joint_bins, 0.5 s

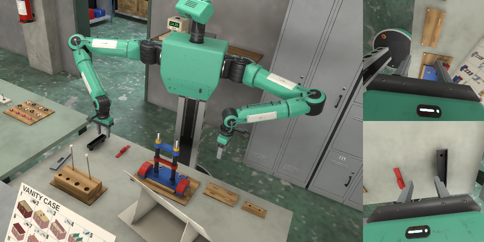R joints 80 84 -124 127 -121 58 63, 325 -414 116, 0 -1 -100, -18 -98 1, 52. L joints 92 63 -113 135 75 -74 -28, 387 258 241, 0 -1 -100, 98 -21 0, 60. Torso joints 715. Base. Camera 1537 269 1141, -82 -16 -55, -26 96 10

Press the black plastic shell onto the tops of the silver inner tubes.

113 144 124 104 128 100 104 121 128 128 128 128 128 128 128 139 128 128 128 128
